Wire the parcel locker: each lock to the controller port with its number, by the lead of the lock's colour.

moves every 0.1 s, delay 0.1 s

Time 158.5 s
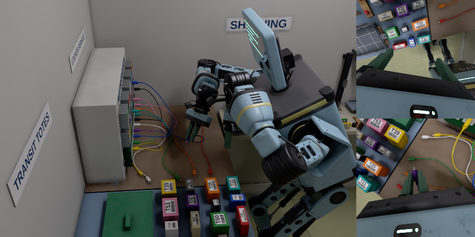C532 R504724570460582458428500569013e532685670 L545680510499600501539500592110e573658445

R464484518500518500500
R463484519500518500500
R464486520500518500500
R464487521500518500500
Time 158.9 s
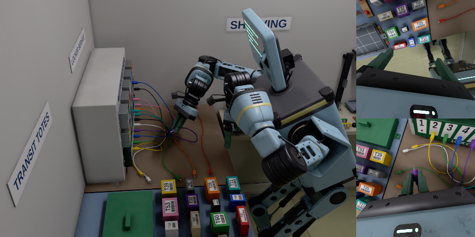C532 R488717578450582471450500587013e532681669 L545680510499600501539500592110e573658445

R464488521500518500500e498492494
R463491520500518500500e497490491
R462496517500517500500
R461505511501516501500
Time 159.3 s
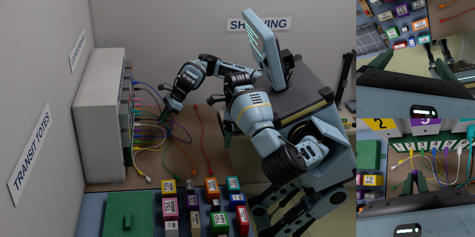C532 R472713587445582485475501597013e530678665 L545680510499600501539500592110e573658445

R463513504501514501500
R468512500500508500500
R476506498
R487502499
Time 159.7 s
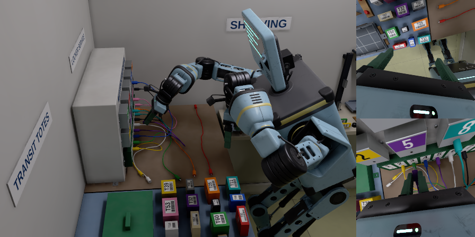C532 R457717589443582495492500600013e527681657 L545680510499600501539500592110e573658445

R496501500
hold
R500500499
hold
hold
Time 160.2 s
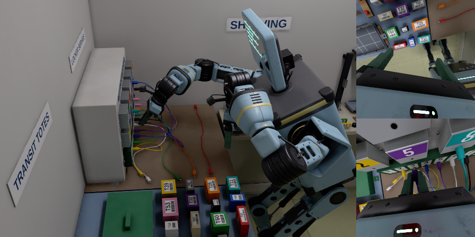C532 R454717589443582495491500600013e527681656 L545680510499600501539500592110e573658445

hold
R494500499
R488501499
R487501499
R489501499
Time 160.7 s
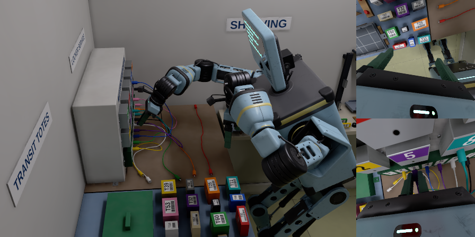C532 R451717588443582495491500600013e526682654 L545680510499600501539500592110e573658445

R491500499500500501500
R492500499
R491499500e499498495
R489500499500500503500e500497497
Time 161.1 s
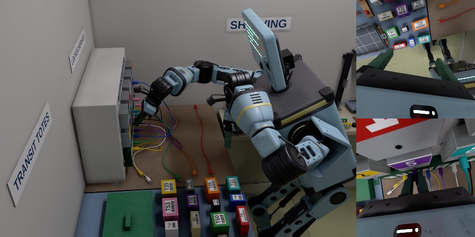C532 R448717588443582495491500600013e525681651 L546680511499600501539500592110e573658445

R488500499500500504500
R487500499499500504500
R488500499
hold
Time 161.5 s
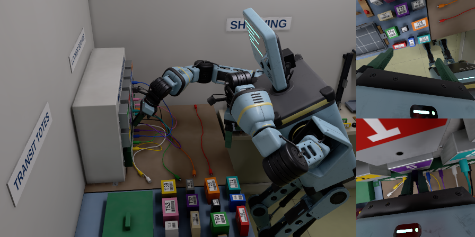C532 R447718588442581495491500600013e525681650 L546680511499600501539500592110e573658445

hold
hold
R496500499500500501500
R501499500500500500500
R502499499
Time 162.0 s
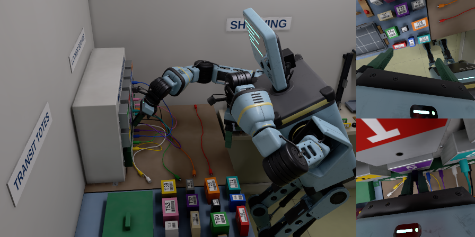C532 R447718588442582495491500600013e525681651 L545680510499600501539500592110e573658445

R502499499
hold
hold
R500500500
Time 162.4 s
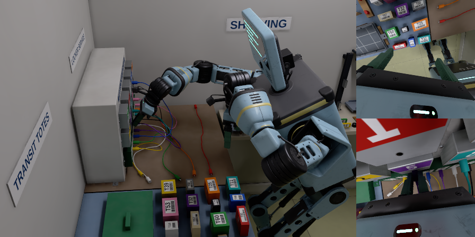C532 R447718588442581495491500600013e525681651 L545680510499600501539500592110e573658445

hold
hold
hold
R501500500500500500519
hold
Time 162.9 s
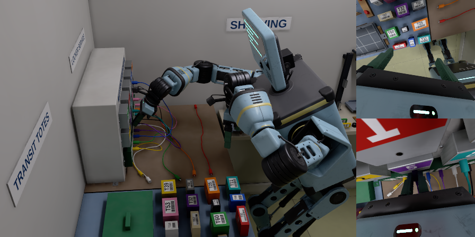C532 R447718588442581495491500600014e525681651 L545680510499600501539500592110e573658445

hold
hold
R500499500
R506489499500498499500
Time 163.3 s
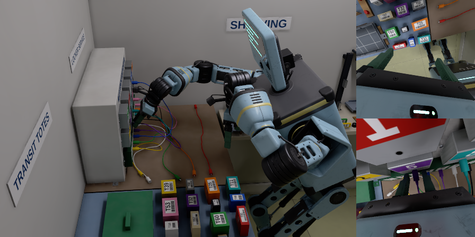C532 R447717588442581495491500600032e525681651 L545680510499600501539500592110e573658445

R514477498500496499500
R523477495500490500500
R529484490500484500500
R531494487500482500500
